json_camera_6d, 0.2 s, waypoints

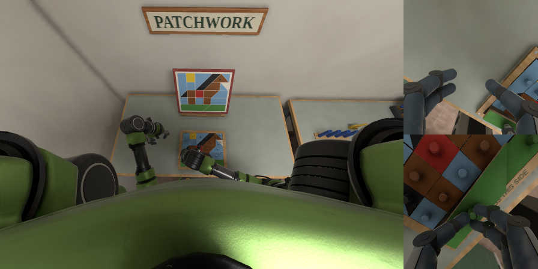R -59 167 815, 9 44 89, 72 59 -37, 1, tips 0 -9 145, 12 13 147, -12 5 145. L -247 28 781, -11 41 91, 90 -35 27, 42, tips 0 30 145, 12 -28 147, -12 -29 146. Base. Head -2 69. Camera 1674, 0 -36 -93
{"right": {"position": [-0.059, 0.167, 0.815], "rotation": [0.692, -0.674, 0.257, 0.716, 0.595, -0.366], "gripper": 0.001, "thumb": [0.000, -0.009, 0.145], "index": [0.012, 0.013, 0.147], "middle": [-0.012, 0.005, 0.145]}, "left": {"position": [-0.247, 0.028, 0.781], "rotation": [-0.430, -0.841, 0.327, 0.897, -0.355, 0.265], "gripper": 0.042, "thumb": [0.000, 0.030, 0.145], "index": [0.012, -0.028, 0.147], "middle": [-0.012, -0.029, 0.146]}, "base": [0.000, 0.000, 0.000], "head": [-0.037, 1.199]}

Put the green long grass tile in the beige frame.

{"right": {"position": [-0.060, 0.169, 0.821], "rotation": [0.693, -0.672, 0.260, 0.715, 0.596, -0.364], "gripper": 0.001, "thumb": [0.000, -0.007, 0.145], "index": [0.012, 0.008, 0.146], "middle": [-0.012, 0.006, 0.145]}, "left": {"position": [-0.247, 0.028, 0.782], "rotation": [-0.430, -0.841, 0.327, 0.896, -0.355, 0.266], "gripper": 0.042, "thumb": [0.000, 0.030, 0.145], "index": [0.012, -0.028, 0.146], "middle": [-0.012, -0.029, 0.146]}, "base": [0.000, 0.000, 0.000], "head": [-0.037, 1.199]}
